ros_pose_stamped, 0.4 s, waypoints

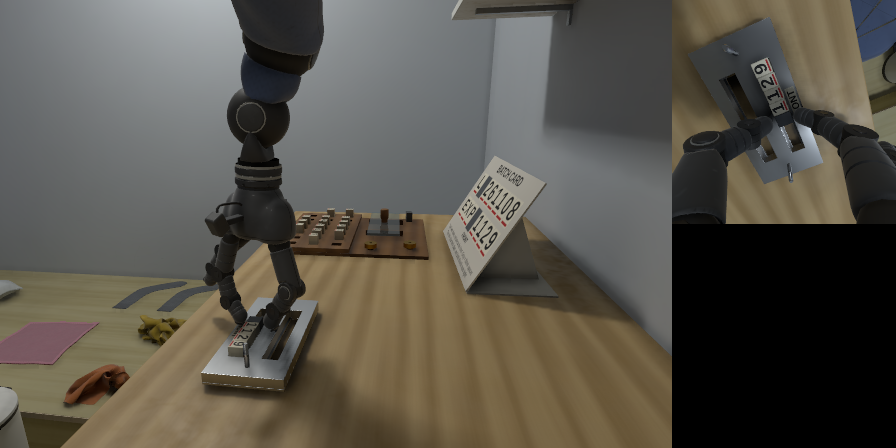R 216 -635 844, -2 6 -100, 40 92 5, 72, tips 0 -25 176, 15 21 178, -15 118 160. Base. Camera -299 -848 1122, 94 18 -27, 19 -98 -1
pose: {position: {x: 0.2159, y: -0.6351, z: 0.8438}, orientation: {x: -0.204, y: -0.978, z: -0.028, w: 0.015}}
gripper: {position: 0.0722}
thumb: {thumb_x: 0.0000, thumb_y: -0.0251, thumb_z: 0.1765}
index: {index_x: 0.0152, index_y: 0.0209, index_z: 0.1780}
middle: {middle_x: -0.0152, middle_y: 0.1183, middle_z: 0.1603}
base: {forward: 0.0000, left: 0.0000, turn_left: 0.000}

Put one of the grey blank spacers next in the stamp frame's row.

pose: {position: {x: 0.2159, y: -0.6350, z: 0.8435}, orientation: {x: -0.204, y: -0.978, z: -0.028, w: 0.015}}
gripper: {position: 0.0664}
thumb: {thumb_x: 0.0000, thumb_y: -0.0195, thumb_z: 0.1767}
index: {index_x: 0.0152, index_y: 0.0205, index_z: 0.1782}
middle: {middle_x: -0.0152, middle_y: 0.1185, middle_z: 0.1601}
